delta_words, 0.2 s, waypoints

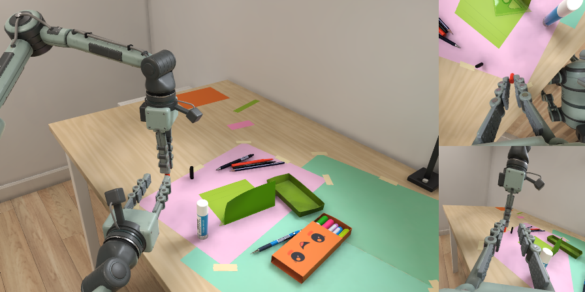R -125 454 618, 15 0 99, 99 0 -15, 30. L -121 489 747, 0 100 0, -16 0 -99, 10. Camera 589, 1 51 86, 100 -1 0

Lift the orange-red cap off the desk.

R right 5 away 35 tipaway 0 L right 10 up 60 near 40 tipaway 0 close 10
